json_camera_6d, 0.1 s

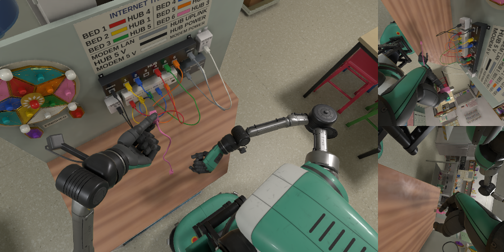R 17 147 987, -84 6 55, -20 89 -40, 17, tips 15 25 125, 15 69 125, 6 44 75, -10 41 66, -21 39 60. L -83 -11 567, 58 -73 37, 10 -39 -91, 2, tips 17 -34 125, 16 -56 125, 7 -45 62, -10 -43 56, -22 -42 51. Base. Camera 1099, 9 -39 -92
{"right": {"position": [0.017, 0.147, 0.987], "rotation": [0.510, 0.447, 0.735, -0.203, 0.893, -0.403], "gripper": 0.017, "thumb": [0.015, 0.025, 0.125], "index": [0.015, 0.069, 0.125], "middle": [0.006, 0.044, 0.075], "ring": [-0.010, 0.041, 0.066], "little": [-0.021, 0.039, 0.060]}, "left": {"position": [-0.083, -0.011, 0.567], "rotation": [-0.809, -0.566, 0.156, 0.097, -0.392, -0.915], "gripper": 0.002, "thumb": [0.017, -0.034, 0.125], "index": [0.016, -0.056, 0.125], "middle": [0.007, -0.045, 0.062], "ring": [-0.010, -0.043, 0.056], "little": [-0.022, -0.042, 0.051]}, "base": [0.000, 0.000, 0.000]}

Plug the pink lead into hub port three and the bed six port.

{"right": {"position": [0.017, 0.147, 0.987], "rotation": [0.510, 0.447, 0.735, -0.203, 0.893, -0.403], "gripper": 0.017, "thumb": [0.015, 0.025, 0.125], "index": [0.015, 0.070, 0.125], "middle": [0.006, 0.043, 0.075], "ring": [-0.010, 0.041, 0.065], "little": [-0.021, 0.039, 0.060]}, "left": {"position": [-0.079, -0.015, 0.569], "rotation": [-0.703, -0.678, 0.215, 0.098, -0.392, -0.915], "gripper": 0.000, "thumb": [0.018, -0.046, 0.121], "index": [0.018, -0.042, 0.120], "middle": [0.007, -0.045, 0.063], "ring": [-0.010, -0.044, 0.055], "little": [-0.021, -0.041, 0.051]}, "base": [0.000, 0.000, 0.000]}
